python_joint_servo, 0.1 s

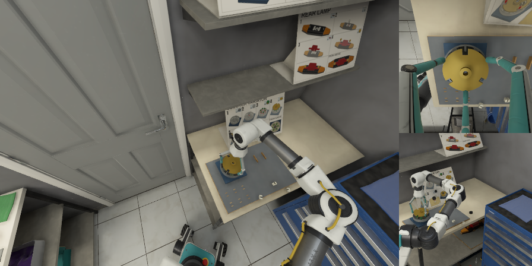R joints 114 23 -98 81 -77 91 -47, 593 -10 101, 0 -1 -100, 25 -97 1, 115, tips 0 -64 200, 56 31 200, -55 32 200. Torso joints 227. Base. Camera 186 23 919, 53 23 -82, 39 -92 0
arm.servo_j([1.995, 0.401, -1.710, 1.412, -1.335, 1.581, -0.826])
arm.gripper.move(0.115)
arm.move_thumb(0.000, -0.064, 0.200)
arm.move_index(0.056, 0.031, 0.200)
arm.move_middle(-0.055, 0.032, 0.200)
torso.move(0.227)
base.move(0.000, 0.000, 0.000)

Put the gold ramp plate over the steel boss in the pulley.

arm.servo_j([1.993, 0.399, -1.711, 1.412, -1.339, 1.578, -0.823])
arm.gripper.move(0.100)
arm.move_thumb(0.000, -0.050, 0.200)
arm.move_index(0.037, 0.021, 0.200)
arm.move_middle(-0.038, 0.020, 0.200)
